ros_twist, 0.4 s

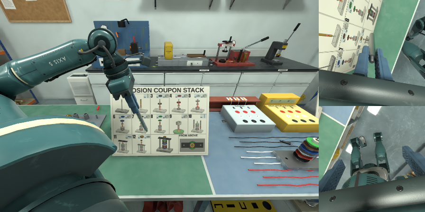R 335 -110 449, 0 0 -100, 0 -100 0, 110. L 293 367 253, 20 -18 -96, -67 -74 0, 13. Base. Head 44 34. Camera 93 62 502, 60 57 -56, 69 -72 0

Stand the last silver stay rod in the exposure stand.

right_twist: {linear: {x: 0.000, y: 0.000, z: 0.000}, angular: {x: 0.00, y: 0.00, z: 0.00}}
right_gripper: {position: 0.110}
left_twist: {linear: {x: 0.153, y: -0.180, z: -0.002}, angular: {x: 0.06, y: 0.05, z: 0.20}}
left_gripper: {position: 0.007}
cmd_vel: {linear: {x: 0.000, y: 0.000}, angular: {z: 0.000}}
head: {pan: 0.00, tilt: 0.00}
